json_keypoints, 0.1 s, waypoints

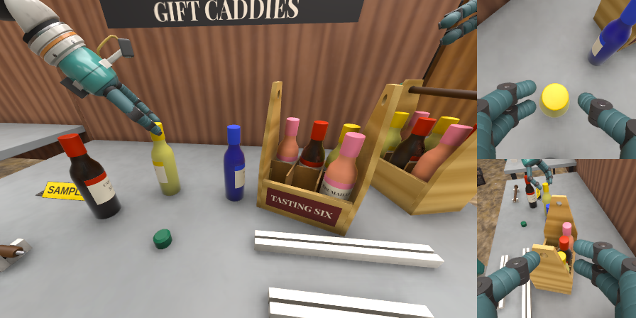R 476 -297 340, 18 84 -51, 98 -21 -1, 34, tips 0 -26 145, 12 25 146, -12 25 146. L 529 198 184, 32 -46 -82, -82 -57 0, 43, tips 0 31 145, 12 -29 147, -12 -29 147. Base. Head 2 29. Camera 199 2 283, 88 2 -48, 3 -100 0
{"right": {"points": [454.8, -398.3, 401.2, 449.8, -291.4, 340.5, 502.6, -302.7, 340.2], "thumb": [0.0, -25.8, 145.4], "index": [11.5, 25.3, 146.2], "middle": [-11.5, 25.3, 146.2]}, "left": {"points": [489.6, 253.5, 283.0, 502.6, 179.7, 184.1, 554.4, 215.8, 184.1], "thumb": [0.0, 31.1, 145.2], "index": [11.5, -29.0, 146.9], "middle": [-11.5, -29.2, 146.6]}, "base": [0.0, 0.0, 0.000], "head": [0.028, 0.500]}

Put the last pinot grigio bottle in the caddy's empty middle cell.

{"right": {"points": [454.4, -398.4, 401.0, 449.2, -291.5, 340.4, 502.4, -302.9, 340.0], "thumb": [0.0, -25.5, 145.3], "index": [11.5, 25.2, 146.1], "middle": [-11.5, 25.8, 147.0]}, "left": {"points": [491.4, 251.4, 277.3, 509.0, 180.1, 178.9, 551.6, 209.4, 178.9], "thumb": [0.0, 25.9, 145.2], "index": [11.5, -21.4, 146.9], "middle": [-11.5, -22.7, 146.6]}, "head": [0.010, 0.500]}
